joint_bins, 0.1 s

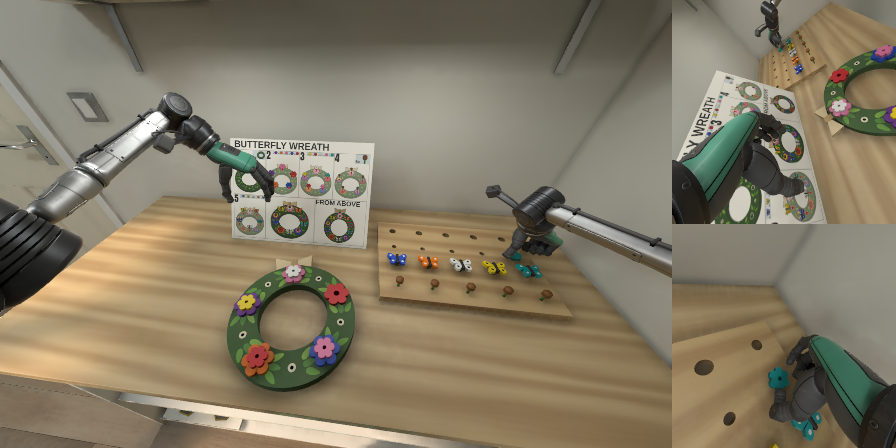R joints 76 58 -77 78 42 -80 90, 593 -460 33, 1 0 -100, 43 -90 0, 25, tips 16 19 107, 16 74 108, 7 43 74, -10 40 66, -22 39 59. L joints 88 37 -60 50 103 -91 -69, 620 251 178, 0 0 -100, -14 99 0, 78, tips 15 0 124, 21 -93 125, 4 -93 125, -12 -93 122, -27 -91 108. Torso joints 239. Base. Head 3 32. Camera 147 5 481, 78 4 -63, 5 -100 -1

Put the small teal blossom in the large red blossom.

127 128 128 128 127 129 129 50 128 130 128 128 126 128 128 128 128 128 128 128 128 128 128 128 128 128 128 128 128 128 207 128 128 128 128 128 128 128 128 128 128 128 128 128 128 128 128 128 128 128 128 128
